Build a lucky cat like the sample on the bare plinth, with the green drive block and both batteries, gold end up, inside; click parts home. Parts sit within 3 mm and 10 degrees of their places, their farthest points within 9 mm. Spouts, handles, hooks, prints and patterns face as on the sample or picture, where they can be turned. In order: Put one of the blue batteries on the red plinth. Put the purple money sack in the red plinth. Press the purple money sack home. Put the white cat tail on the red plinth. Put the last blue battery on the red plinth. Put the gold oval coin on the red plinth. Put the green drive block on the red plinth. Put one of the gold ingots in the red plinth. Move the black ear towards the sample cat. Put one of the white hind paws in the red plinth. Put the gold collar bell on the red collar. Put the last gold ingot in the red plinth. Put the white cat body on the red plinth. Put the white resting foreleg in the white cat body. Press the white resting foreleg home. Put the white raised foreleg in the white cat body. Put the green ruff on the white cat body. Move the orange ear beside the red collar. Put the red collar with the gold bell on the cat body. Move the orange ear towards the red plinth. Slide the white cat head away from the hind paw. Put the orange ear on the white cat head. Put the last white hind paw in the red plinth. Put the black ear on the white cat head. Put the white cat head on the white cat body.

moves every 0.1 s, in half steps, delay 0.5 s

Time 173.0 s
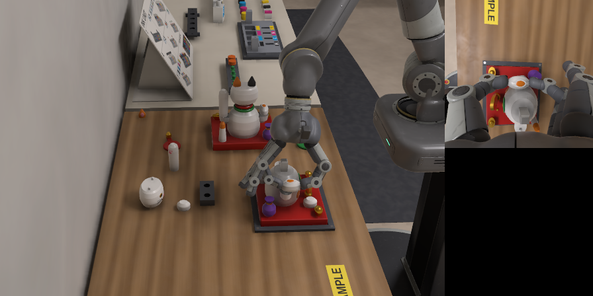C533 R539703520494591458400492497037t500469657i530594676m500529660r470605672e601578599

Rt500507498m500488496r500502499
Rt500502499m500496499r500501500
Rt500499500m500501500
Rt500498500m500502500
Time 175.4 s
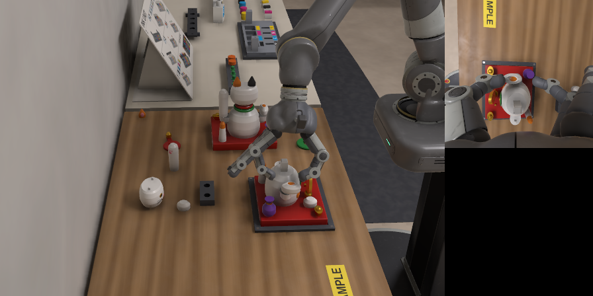C533 R535696520494591458400492497051t500462660i530624657m500536663r470621660e603577599

R499534496r500503497
R497530496t500498505r500503497
R495528497t500497506
Rt500497507r500505496
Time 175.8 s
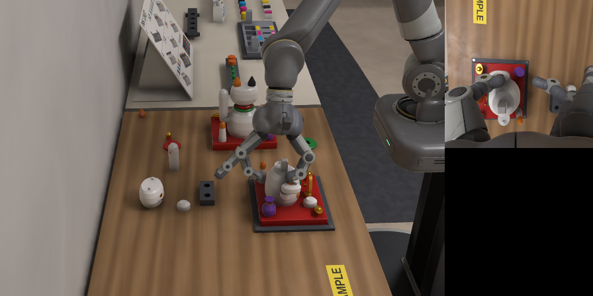C533 R529699521494591458400492497051t500463659i530625657m500536663r470619662e596580601

Rt500496508
R495522497
R495502497t500496509r500505496
R493478497t500495509r500505496
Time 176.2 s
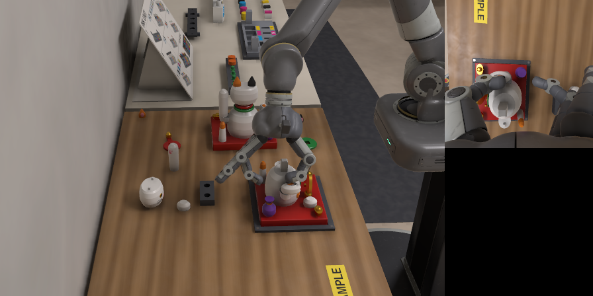C533 R529701521496591458400495497049t500464655i530625657m500536663r470616664e593581602

R488456504
R476444518503500506500t500499501
R452456542509498503500t500502497r500502498
R429476555512496500500t500503496
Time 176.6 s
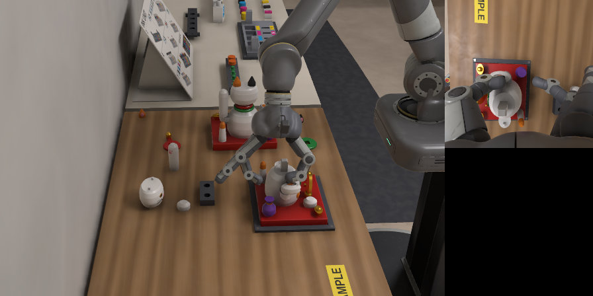C533 R529700521497591458400495497050t500464656i530625657m500536663r470620661e593581601

R417494565516496500500t500502496
R415506569518496501500
R413512570520496501500
R414516571520498501500
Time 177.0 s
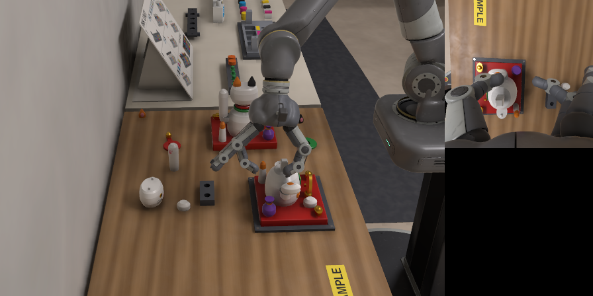C533 R526692523494591459400492497054t500459665i530625657m500536663r470623659e599579601

R413516570520498501500
R415514569520496501500
R413514570520496501500
R415516569518496501500
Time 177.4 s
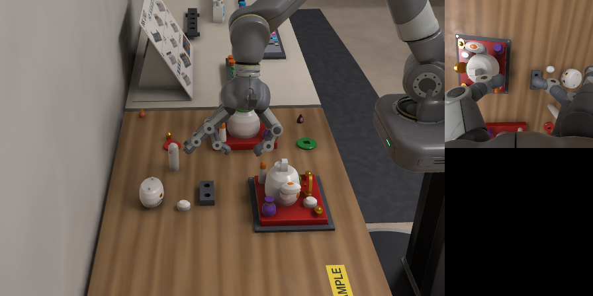C533 R509689537495595470401493493052t500462661i530625657m500536663r470623659e590583603

R419520565519496503500
R426524558517498504500e449546499
R446530542510498502500e460540504
R466534529
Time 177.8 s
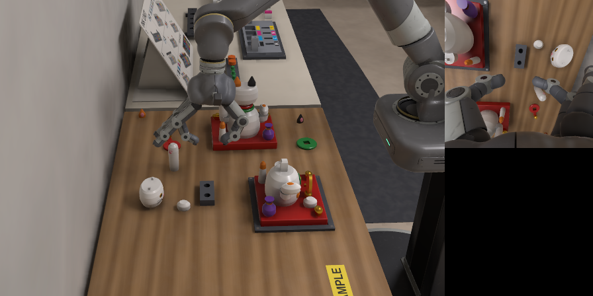C533 R492692551496598482401494490052t500462660i530625657m500536663r470623659e577591603

R484526513502500502500
R494518503
hold
hold
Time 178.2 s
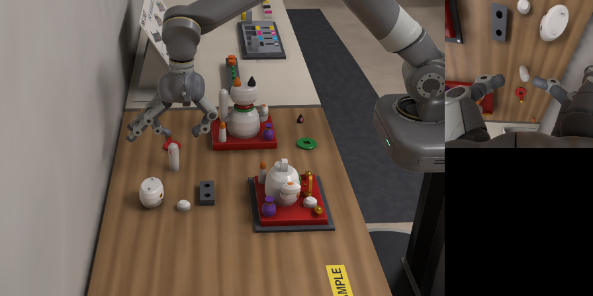C533 R472697568496600497401496486052t500462660i530625657m500536663r470623659e564601603

hold
R500500500
hold
hold
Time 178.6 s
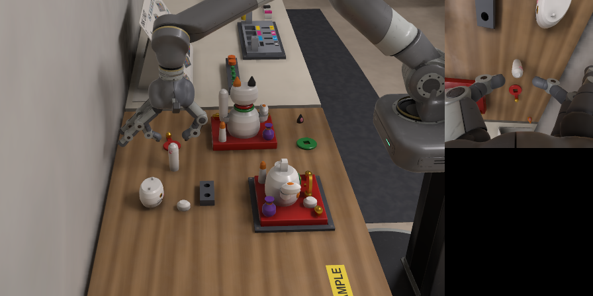C533 R467703572496600499401496485052t500462660i530625657m500536663r470623659e560606603

R500520500500496500500t500504498m500495498r500502498
R502542500500492500500
R500552500500492500500m500495498
R500552500500494500500t500502500
R500550500t500502500m500498499
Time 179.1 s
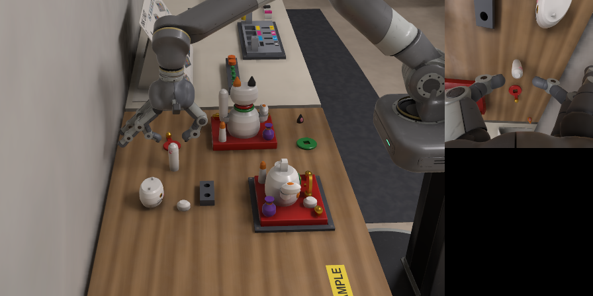C533 R467703572495600499401495485052t500462660i530625657m500536663r470623659e560606603

R500548500
R500536500t500502500
R502522500r500504497
R502510502
